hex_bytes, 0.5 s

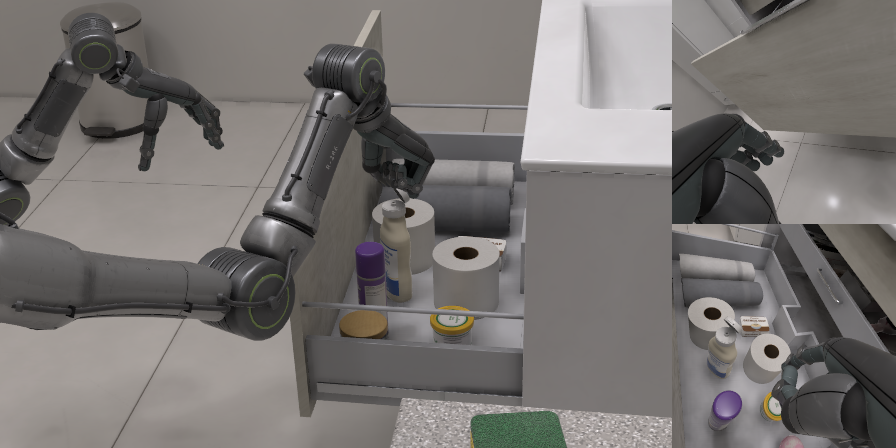R 15 785 1465, -22 97 -4, 81 21 54, 0, tips 39 93 113, 35 131 144, 6 48 76, -12 45 70, -26 44 65. L -317 803 1724, 0 100 0, -83 0 -55, 114, tips 18 13 147, 25 -124 148, 5 -124 149, -15 -125 145, -33 -123 122. Camera 1062, -3 49 87, 100 7 0

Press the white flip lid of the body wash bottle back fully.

B8F96780F9D888E869FFF8008008008008008008008008008008008008008008007FF801800800800800000800800800800800800800800800800800800800800800
